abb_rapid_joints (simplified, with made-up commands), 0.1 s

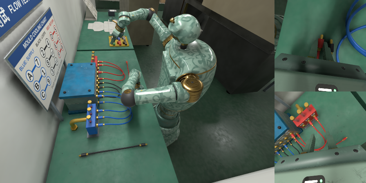R joints 137 57 -112 113 -124 99 -141, 526 -310 299, 44 -14 -88, -29 -96 1, 33. L joints 87 7 -107 106 -139 127 -18, 319 66 17, -11 45 -89, 97 23 -1, 17. Torso joints 293. Base. Camera 394 666 790, -8 -67 -74, -100 2 9
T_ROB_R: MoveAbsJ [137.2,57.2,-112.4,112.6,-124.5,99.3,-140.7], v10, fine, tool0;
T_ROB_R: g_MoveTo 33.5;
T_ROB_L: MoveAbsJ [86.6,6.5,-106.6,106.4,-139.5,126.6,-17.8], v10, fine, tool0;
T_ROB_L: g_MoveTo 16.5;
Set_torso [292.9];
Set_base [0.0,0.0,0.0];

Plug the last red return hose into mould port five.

T_ROB_L: MoveAbsJ [87.7,6.3,-106.6,107.3,-139.1,126.9,-18.6], v50, fine, tool0;
T_ROB_L: g_MoveTo 0.0;
Set_base [0.1,0.0,0.0];
